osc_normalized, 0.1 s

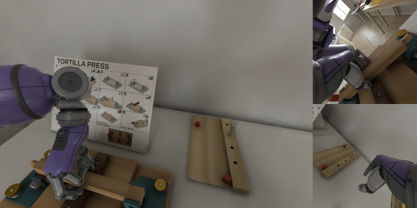R 440 -299 183, 0 0 -100, 97 26 0, 17, tips 15 24 125, 15 69 126, 6 43 74, -10 40 66. L 298 234 99, 0 -26 -96, 100 -3 1, 36, tips 15 -21 124, 24 -72 125, 6 -72 125, -10 -40 61. Base. Camera 179 22 443, 78 20 -59, 25 -97 0

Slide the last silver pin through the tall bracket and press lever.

[0.000, 0.000, 0.000, 0.000, 0.000, 0.000, 0.64, 0.000, 0.000, 0.000, 0.000, 0.000, 0.000, 0.000, 0.000, 0.000, 0.000, 0.000, 0.000, 0.000, 0.000, 0.000, 0.000, 0.000, 0.000, 0.23, 0.000, 0.000, 0.000, 0.000, 0.000, 0.000, 0.000, 0.000, 0.000, 0.000, 0.002, 0.007, 0.000, 0.000, 0.000]
